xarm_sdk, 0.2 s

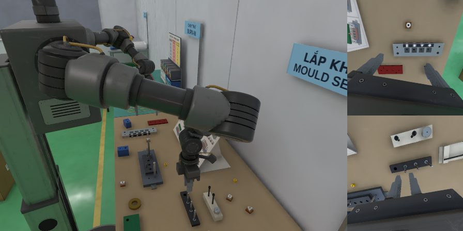R 395 -256 105, 0 0 -100, -20 -98 0, 22. L 439 332 143, 1 0 -100, -90 43 -1, 110. Base. Camera 80 -771 728, 39 80 -46, 90 -44 0
right.set_servo_cartesian([395.4, -256.4, 104.8, 180.0, 0.2, -11.4])
right.set_gripper_position(168)
left.set_servo_cartesian([439.0, 331.7, 142.5, -179.6, 0.1, -115.6])
left.set_gripper_position(850)
base.move(0.0, 0.0, 0.0)

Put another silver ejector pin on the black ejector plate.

right.set_servo_cartesian([396.3, -258.8, 93.3, 180.0, 0.2, -11.6])
left.set_servo_cartesian([439.3, 332.5, 141.9, -179.7, 0.0, -115.6])
